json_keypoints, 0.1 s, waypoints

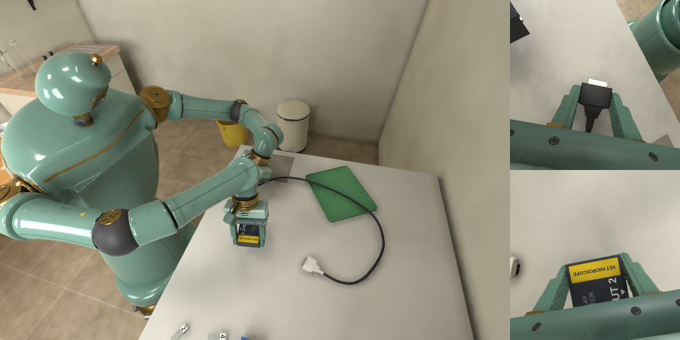R 619 9 67, 15 -30 -94, -94 -33 -4, 65. L 511 178 40, -25 -46 -86, -88 47 0, 39. Camera 837 -285 718, -36 60 -72, 89 45 -7
{"right": {"points": [601.9, 45.7, 179.7, 659.6, 23.1, 68.5, 579.3, -4.7, 65.0]}, "left": {"points": [540.6, 232.6, 142.4, 485.1, 191.9, 39.8, 537.0, 164.2, 39.6]}}

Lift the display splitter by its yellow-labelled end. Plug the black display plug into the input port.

{"right": {"points": [586.7, 54.4, 180.6, 636.5, 27.1, 68.4, 563.6, 9.4, 65.4]}, "left": {"points": [541.3, 232.0, 155.3, 490.2, 189.1, 52.7, 533.3, 166.0, 52.5]}}
